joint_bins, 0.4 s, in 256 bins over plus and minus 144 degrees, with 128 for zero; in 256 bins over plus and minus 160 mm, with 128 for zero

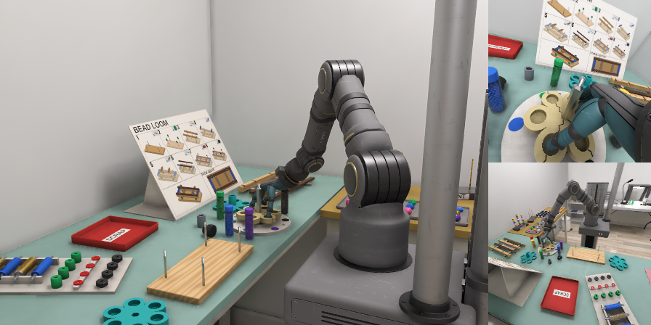R joints 54 42 -1 100 80 36 -82, 443 -309 42, 23 39 -89, 86 -51 0, 54, tips 13 -7 104, 13 82 106, 5 37 62. Torso joints 538. Base. Camera -102 894 501, 43 -87 -23, -90 -44 -1

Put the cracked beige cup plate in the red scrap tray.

128 128 128 128 128 128 128 133 128 135 128 129 121 129 128 128 128 128 128 128 128
